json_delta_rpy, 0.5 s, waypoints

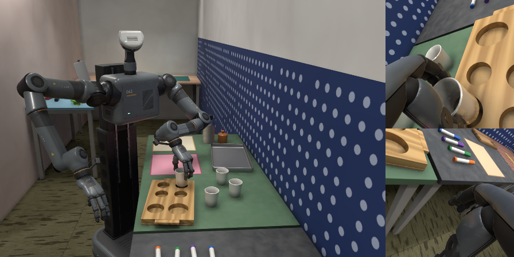R 417 -440 57, 0 0 -100, 100 0 0, 96, tips 17 -13 122, 29 106 123, 6 107 125, -18 107 121. L 475 -31 87, 1 2 -100, -100 2 -1, 52, tips 17 -11 124, 27 -81 125, 6 -79 124, -14 -43 57. Base. Camera 1403 -943 736, -65 69 -31, 72 69 2

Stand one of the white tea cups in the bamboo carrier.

{"left": {"position": {"x": 0.3, "y": 0.1, "z": -11.0}, "grip": 0.39, "thumb": {"thumb_x": 1.8, "thumb_y": -20.4, "thumb_z": -3.1}, "index": {"index_x": -0.9, "index_y": 9.9, "index_z": -0.9}, "middle": {"middle_x": 0.0, "middle_y": 9.7, "middle_z": -2.0}, "ring": {"ring_x": 0.1, "ring_y": 0.0, "ring_z": -0.1}}, "base": {"forward": -0.2, "left": 0.0, "turn_left": 0.0}}
